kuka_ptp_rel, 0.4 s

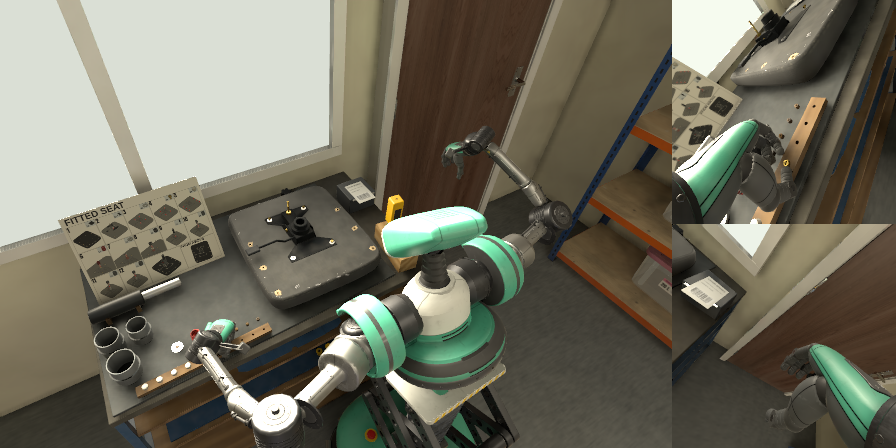R joints 106 87 -52 112 -102 95 -154, 490 -430 1015, -2 -14 -99, 99 -14 0, 62, tips 15 9 124, 21 85 126, 4 86 125, -12 86 122, -28 87 110. L joints 80 120 -79 111 134 -47 -64, 386 487 782, 4 -2 -100, -81 59 -4, 9, tips 18 -30 107, 18 -64 108, 6 -43 74, -10 -40 66, -22 -39 60. Torso joints 112. Base. Camera -296 559 1914, 60 -38 -71, -52 -85 2

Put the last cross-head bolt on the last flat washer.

R: PTP_REL {A1 0.01, A2 -0.07, A3 0.00, A4 -0.03, A5 -0.04, A6 0.04, A7 0.02}
R: GRIP(62.1)
L: PTP_REL {A1 -0.02, A2 -0.38, A3 -0.66, A4 -0.22, A5 0.00, A6 0.53, A7 -0.43}
